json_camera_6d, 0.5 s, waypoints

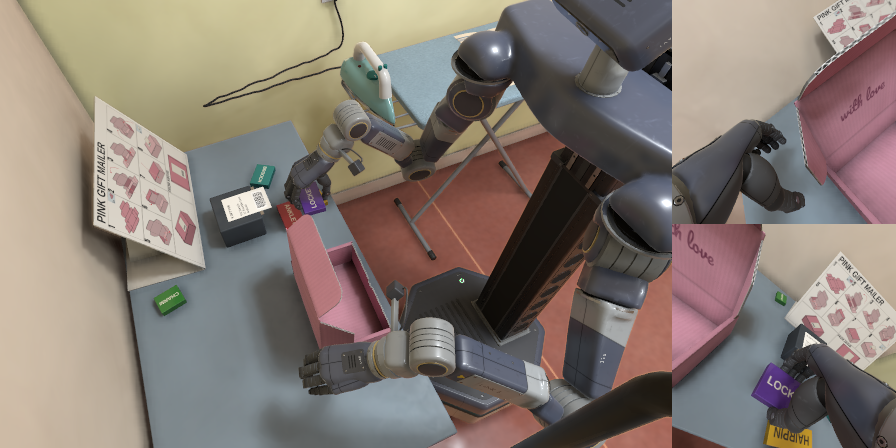R -61 -60 1090, 3 58 81, -94 29 -18, 50, tips 15 14 124, 21 79 126, 4 79 125, -13 79 122, -28 76 109. L -6 263 810, -17 45 88, 98 -2 19, 75, tips 14 -2 125, 21 -92 125, 4 -92 125, -13 -92 122, -27 -90 109. Base. Camera 954, -3 -58 -81
{"right": {"position": [-0.061, -0.060, 1.090], "rotation": [0.340, 0.759, -0.555, -0.940, 0.291, -0.178], "gripper": 0.050, "thumb": [0.015, 0.014, 0.124], "index": [0.021, 0.079, 0.126], "middle": [0.004, 0.079, 0.125], "ring": [-0.013, 0.079, 0.122], "little": [-0.028, 0.076, 0.109]}, "left": {"position": [-0.006, 0.263, 0.810], "rotation": [-0.105, -0.895, 0.434, 0.981, -0.021, 0.195], "gripper": 0.075, "thumb": [0.014, -0.002, 0.125], "index": [0.021, -0.092, 0.125], "middle": [0.004, -0.092, 0.125], "ring": [-0.013, -0.092, 0.122], "little": [-0.027, -0.090, 0.109]}, "base": [0.000, 0.000, 0.000]}

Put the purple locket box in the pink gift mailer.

{"right": {"position": [0.016, 0.033, 1.018], "rotation": [0.341, 0.758, -0.556, -0.939, 0.295, -0.174], "gripper": 0.035, "thumb": [0.015, 0.026, 0.123], "index": [0.021, 0.073, 0.125], "middle": [0.004, 0.076, 0.124], "ring": [-0.012, 0.076, 0.121], "little": [-0.028, 0.076, 0.109]}, "left": {"position": [-0.006, 0.263, 0.810], "rotation": [-0.105, -0.895, 0.434, 0.981, -0.021, 0.195], "gripper": 0.075, "thumb": [0.015, -0.002, 0.125], "index": [0.021, -0.092, 0.125], "middle": [0.004, -0.091, 0.125], "ring": [-0.013, -0.092, 0.122], "little": [-0.027, -0.093, 0.108]}, "base": [0.000, 0.000, 0.000]}
